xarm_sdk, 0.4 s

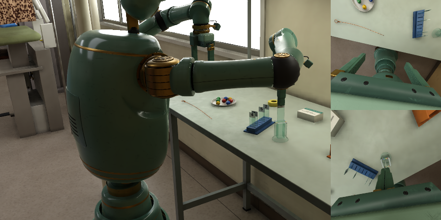R 540 -209 146, 0 0 -100, -37 -93 0, 0. L 403 85 255, 0 0 -100, 0 -100 0, 110. Camera -319 -1151 577, 38 86 -33, 90 -43 -7
right.set_servo_cartesian([539.7, -209.4, 145.6, 179.7, 0.1, -22.0])
right.set_gripper_position(0)
left.set_servo_cartesian([403.2, 84.9, 255.0, 180.0, 0.1, 0.0])
left.set_gripper_position(850)

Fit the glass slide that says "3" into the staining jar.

right.set_servo_cartesian([539.4, -209.3, 135.1, 179.8, 0.1, -22.0])
right.set_gripper_position(3)
left.set_servo_cartesian([403.3, 85.0, 255.0, 180.0, 0.0, 0.0])
